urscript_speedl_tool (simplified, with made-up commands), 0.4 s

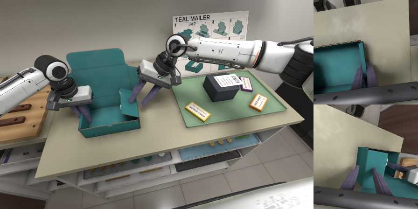R -76 416 365, -54 83 -11, -82 -55 -17, 46. L -293 490 326, 0 100 0, -98 0 -21, 8. Base. Head -12 50. Camera 1345, 0 77 64, 100 0 0

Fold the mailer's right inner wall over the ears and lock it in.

right: speedl(in_tool([0.002, 0.010, 0.073, 0.60, 0.00, 0.00]), a=5)
right: rq_move(171)
left: speedl(in_tool([0.000, 0.000, 0.000, 0.00, 0.00, 0.00]), a=5)
left: rq_move(246)
set_base([0.000, 0.000, 0.000])
set_head([0.00, 0.00])
